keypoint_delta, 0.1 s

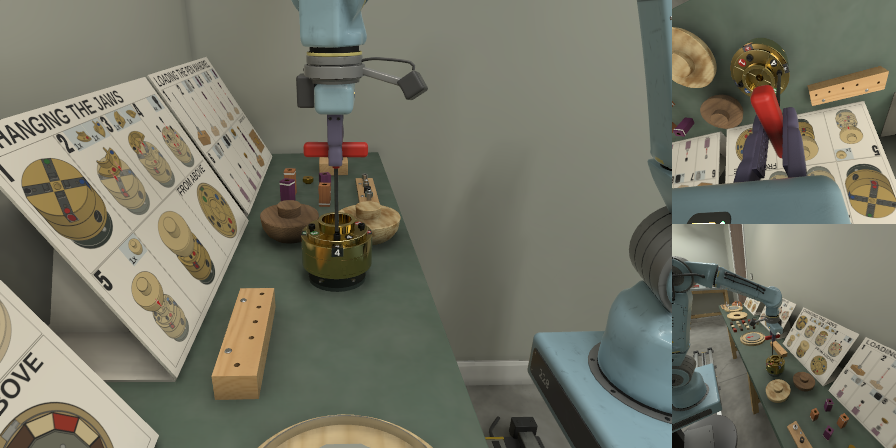R -2 153 564, 0 100 0, -6 0 -100, 15. Camera 350, 0 40 92, 100 1 0

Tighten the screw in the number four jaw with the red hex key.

R503500500491500485511500516
